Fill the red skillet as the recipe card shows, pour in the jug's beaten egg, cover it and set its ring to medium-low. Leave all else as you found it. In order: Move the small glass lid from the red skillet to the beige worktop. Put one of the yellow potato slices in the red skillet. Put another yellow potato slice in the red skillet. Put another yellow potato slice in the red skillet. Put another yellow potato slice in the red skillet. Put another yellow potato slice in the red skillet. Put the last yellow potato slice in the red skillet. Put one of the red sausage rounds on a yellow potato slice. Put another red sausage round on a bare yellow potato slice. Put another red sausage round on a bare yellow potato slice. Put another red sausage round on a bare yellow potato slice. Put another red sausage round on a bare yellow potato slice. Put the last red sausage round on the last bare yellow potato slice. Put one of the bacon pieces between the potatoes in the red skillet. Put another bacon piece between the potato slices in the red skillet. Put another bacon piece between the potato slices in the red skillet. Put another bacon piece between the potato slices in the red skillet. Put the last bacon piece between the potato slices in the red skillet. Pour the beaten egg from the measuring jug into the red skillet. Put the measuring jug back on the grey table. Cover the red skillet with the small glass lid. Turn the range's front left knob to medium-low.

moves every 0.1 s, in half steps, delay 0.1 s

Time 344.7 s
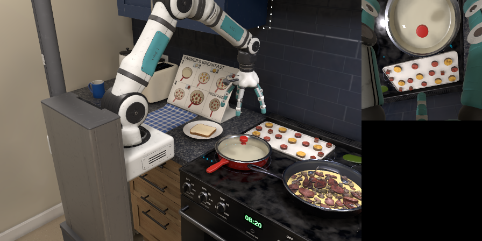C527 R562657592500600500544500590158t500410647i585472647m553573647r447573647l415472647e493545535

R500496496
hold
hold
R500498496
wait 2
Rt500503500i495502501m497496501r503496501l505502501
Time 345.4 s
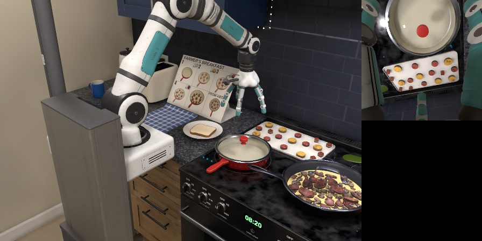C527 R562657591500600500543500590158t500410647i585472647m553573647r447573647l415472647e493544535

Rt500523506i482506505m489485505r511485505l518506505
Rt500527507i482506505m489485505r511485505l518506505
Rt500524505i482506504m489484504r511484504l518506504
Rt500514501i482506502m489484502r511484502l518506502
